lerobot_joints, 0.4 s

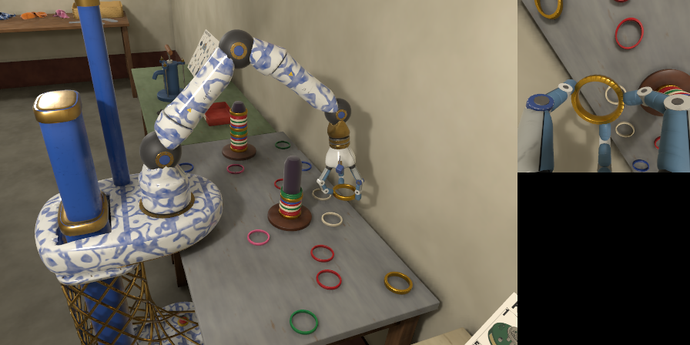R joints -3 35 -18 95 3 44 -133, 572 -119 159, 10 -15 -98, -50 85 -19, 66, tips 0 -53 151, 30 20 133, -28 18 133. Torso joints 558. Base. Camera -10 -990 837, 29 80 -52, 94 -33 2
{"j1.pos": -3.4, "j2.pos": 34.6, "j3.pos": -17.7, "j4.pos": 94.9, "j5.pos": 3.4, "j6.pos": 44.2, "j7.pos": -133.3, "grip.pos": 46, "thumb_x.pos": 0.0, "thumb_y.pos": -53.0, "thumb_z.pos": 151.1, "index_x.pos": 29.7, "index_y.pos": 20.2, "index_z.pos": 133.3, "middle_x.pos": -28.0, "middle_y.pos": 18.3, "middle_z.pos": 132.6, "t1.pos": 557.5, "forward.pos": 0.0, "left.pos": 0.0, "turn_left.pos": 0.0}

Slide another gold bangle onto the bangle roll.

{"j1.pos": -9.2, "j2.pos": 20.2, "j3.pos": -17.5, "j4.pos": 102.8, "j5.pos": -1.8, "j6.pos": 50.3, "j7.pos": -131.5, "grip.pos": 36, "thumb_x.pos": 0.0, "thumb_y.pos": -42.9, "thumb_z.pos": 150.9, "index_x.pos": 26.5, "index_y.pos": 15.1, "index_z.pos": 132.0, "middle_x.pos": -26.4, "middle_y.pos": 16.1, "middle_z.pos": 131.8, "t1.pos": 557.5, "forward.pos": 0.0, "left.pos": 0.0, "turn_left.pos": 0.0}
